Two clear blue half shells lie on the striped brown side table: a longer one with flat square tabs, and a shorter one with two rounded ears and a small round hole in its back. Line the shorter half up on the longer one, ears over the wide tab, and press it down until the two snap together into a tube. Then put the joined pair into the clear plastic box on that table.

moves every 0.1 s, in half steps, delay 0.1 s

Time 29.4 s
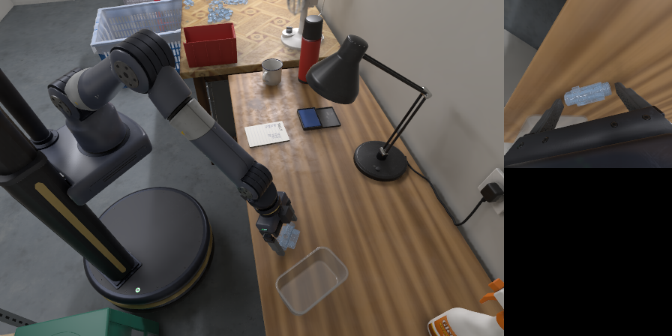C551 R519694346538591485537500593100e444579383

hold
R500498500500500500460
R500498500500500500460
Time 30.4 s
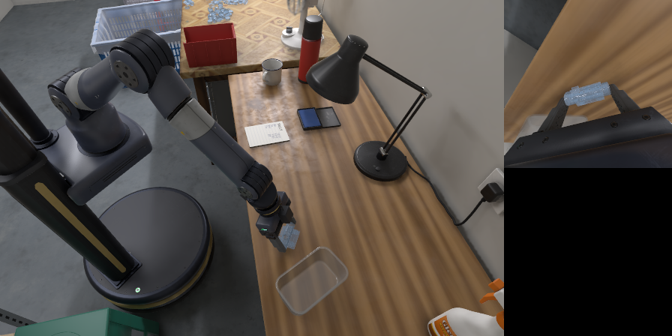C551 R519693346538591485537500593080e444579383

R502438487500508500500
R506420474500514500500
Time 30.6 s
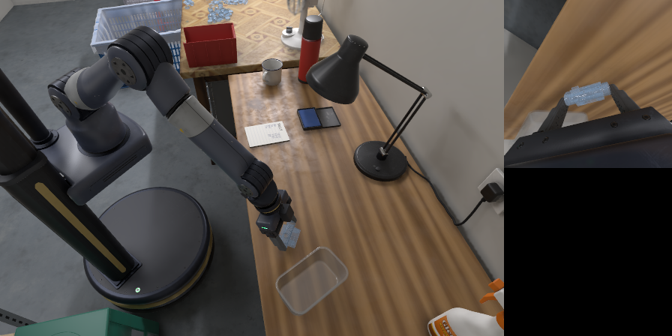C551 R519689345537591485539500592080e442576384

R513418454500522500500
R518430442500526500500
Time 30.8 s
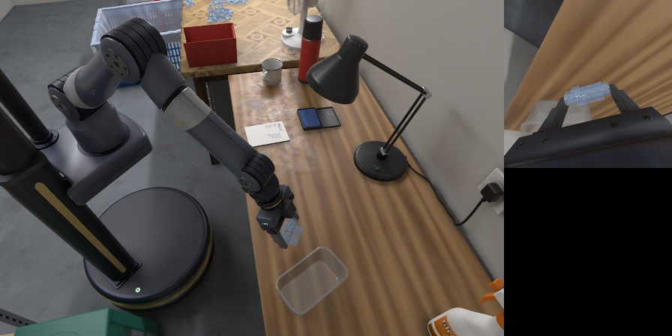C551 R520679341536591482544500590080e440573384

R523446433500530500500
R522462428498532501500
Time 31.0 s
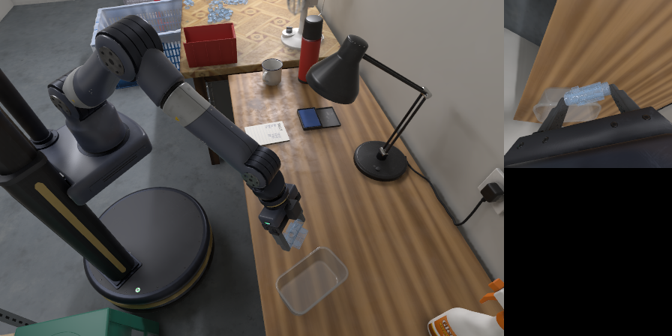C551 R522672334534592479553499585080e440574382

R523476426498532501500
R522486428499532498500
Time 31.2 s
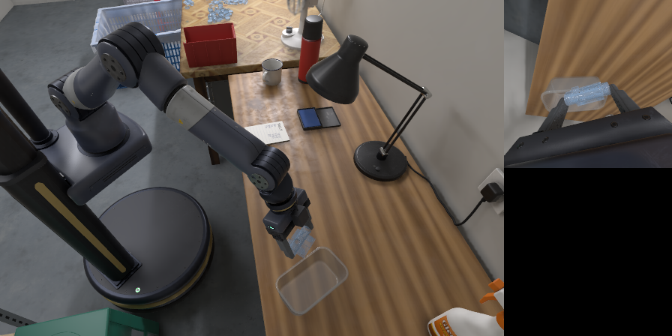C551 R524670328532592476561500579080e441576381

R519498439499530498500
R514506451499528498500
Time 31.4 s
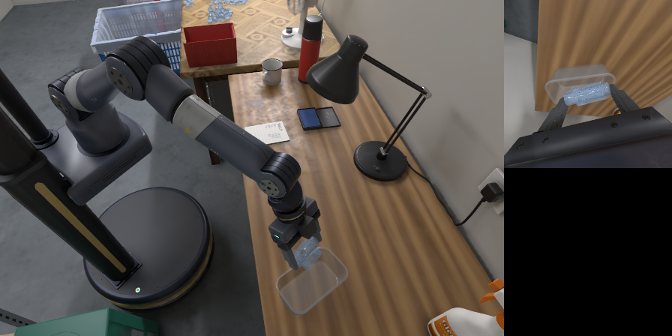C551 R528668318528592471572500569080e444585377

R510512467498522501500
R504514482498516501500
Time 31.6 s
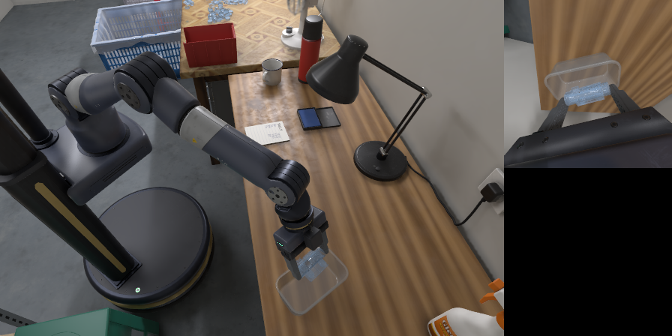C551 R529669314525591468579500562080e446591375

R502510495499508498500
hold
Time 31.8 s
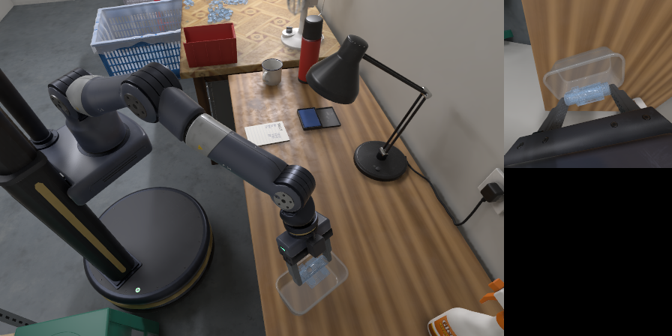C551 R530671312523592467581500558080e447593375

R498498501
hold
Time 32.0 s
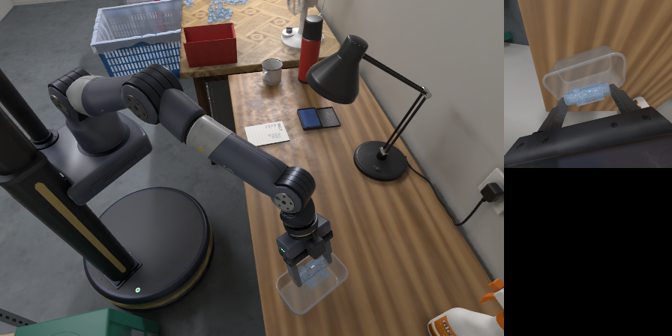C551 R530671312524591467582500557080e447593375

R498502501
R502518499
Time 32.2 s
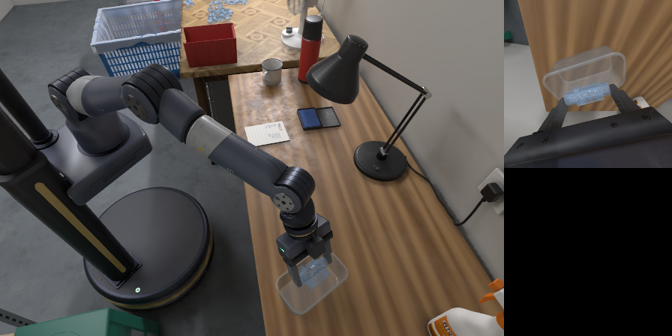C551 R530671312524591467582500557080e447593375

R504538498500498500500
R502564499
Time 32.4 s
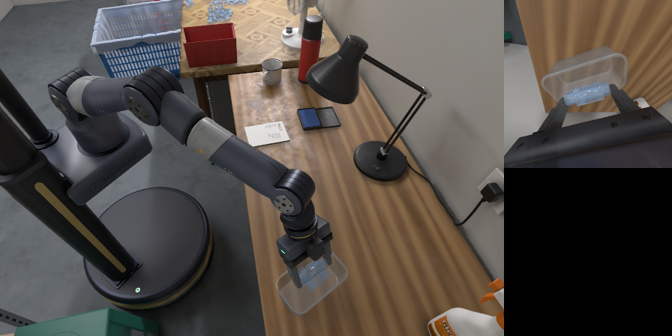C551 R530674312524591467582500558080e447594375

R500576500
R500570500
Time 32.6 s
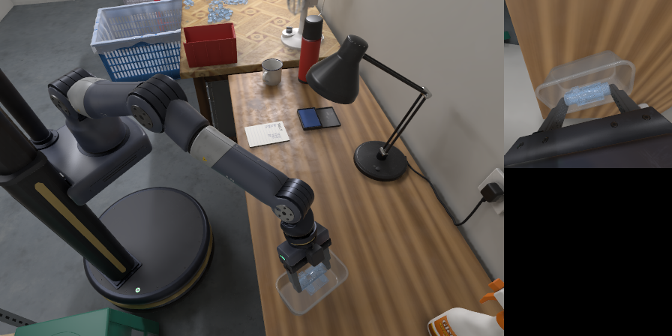C551 R530682312524591467581500558080e448598374

R500554500
R498532501
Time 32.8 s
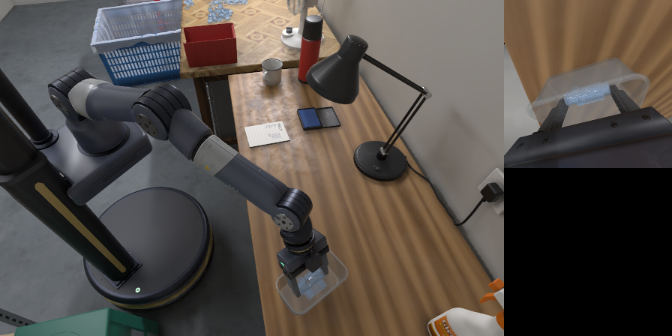C551 R530689311524591467581500558080e450603373

R498518501
hold
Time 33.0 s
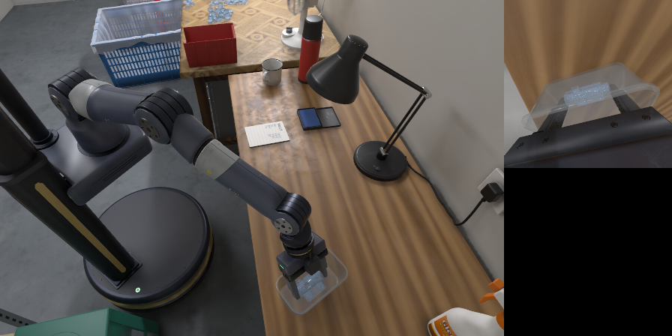C551 R530692311524591467581500558080e450605373

hold
hold
R499498503500500500515
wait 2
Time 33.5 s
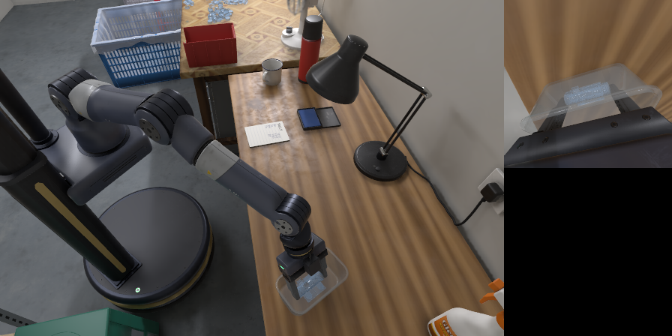C551 R530693312524591467581500558080e450606373

hold
hold
hold
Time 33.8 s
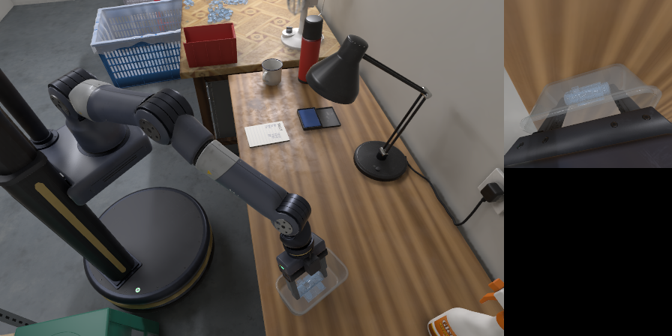C551 R530693312524591467581500558081e450606373

hold
hold
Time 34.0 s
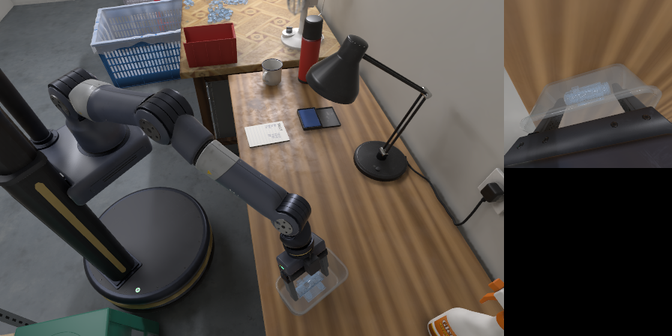C551 R530693312524591467581500558095e450606373

hold
R498496501
R498486501
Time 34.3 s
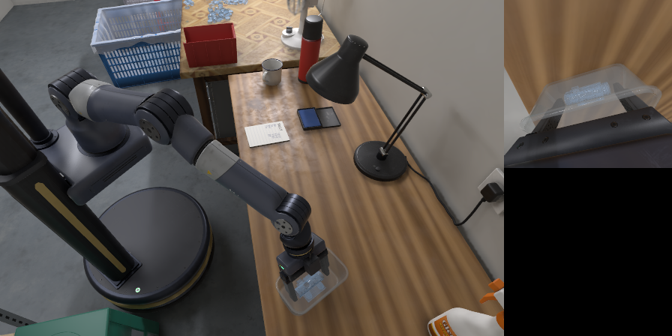C551 R530693312524591467581500558095e450606373

R498468501
R497448504
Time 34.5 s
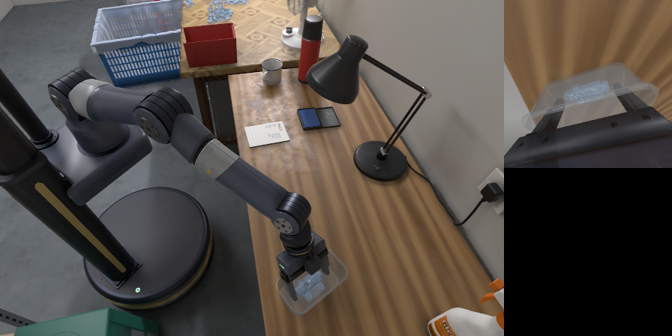C551 R530691312524591467581500558095e450605373

R496432505
R493422508
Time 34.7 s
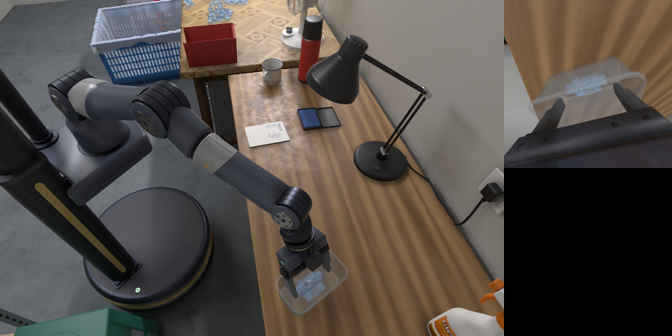C551 R530683312524591467581500558095e449599374

R492420511
R492426514
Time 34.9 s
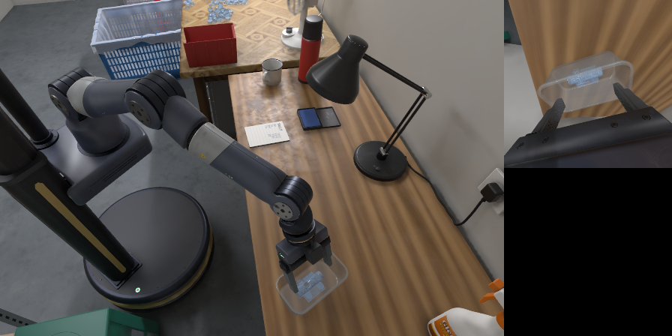C551 R529674313524591467581500558095e447593375

R490442515
R491460512
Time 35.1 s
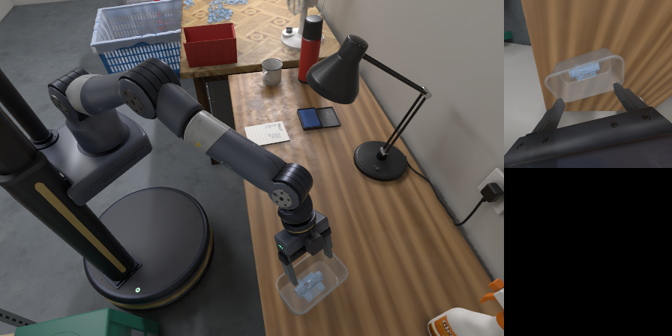C551 R528668314524591467581500558095e446588376

hold
hold
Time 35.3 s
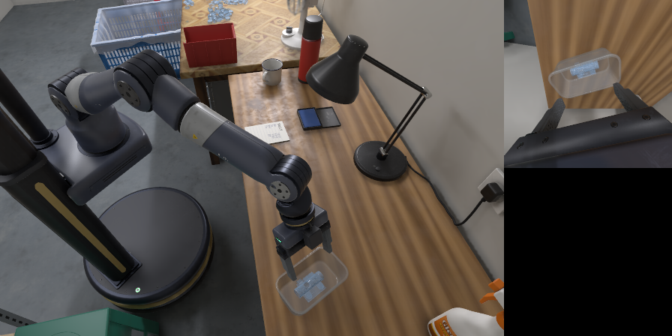C551 R528665315524591467581500558095e445586377

R500500500
hold
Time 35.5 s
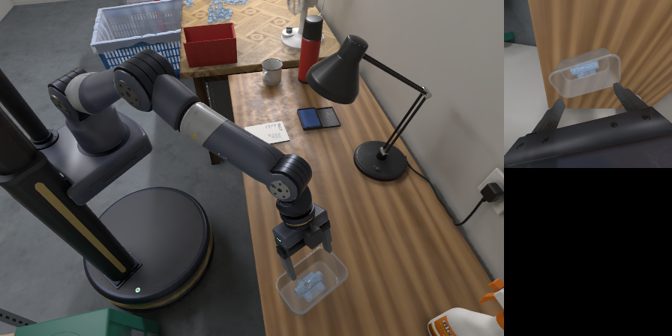C551 R528665315524591467581500558095e445586377

hold
hold
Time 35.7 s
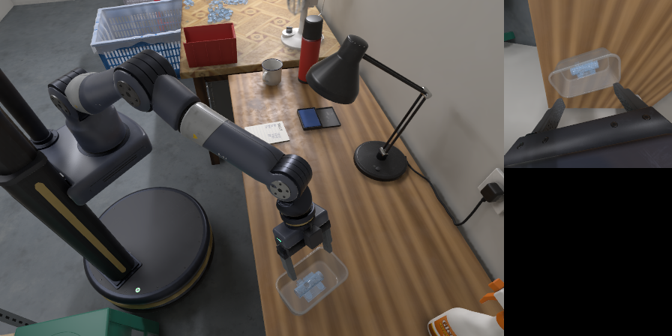C551 R528665315524591467581500558095e445586377

hold
hold
